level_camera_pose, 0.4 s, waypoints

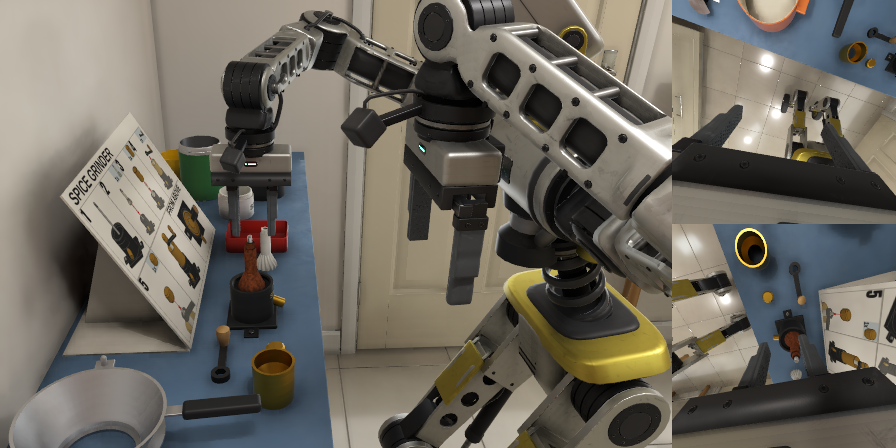R -112 392 803, 0 100 0, -100 0 -8, 40. L 101 269 495, 0 100 0, -17 0 99, 110. Base. Camera 589, 1 43 90, 100 -2 0
R472598451500600500400500492040 L525567374500600500483500599110 B500500500

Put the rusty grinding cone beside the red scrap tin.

R468608464500600500400500492040
